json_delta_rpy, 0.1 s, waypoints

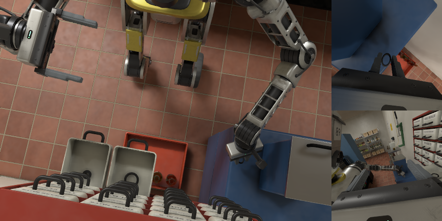R 334 -120 555, 6 100 -7, 99 -7 -7, 110. L 471 359 46, 35 18 -92, 46 -89 0, 27. Camera 530 82 1206, -16 -2 -99, -18 98 1

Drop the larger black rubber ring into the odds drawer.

{"left": {"position": {"x": 0.0, "y": 0.0, "z": 40.0}, "rotation": {"roll": 0.1, "pitch": 0.2, "yaw": -0.3}}}
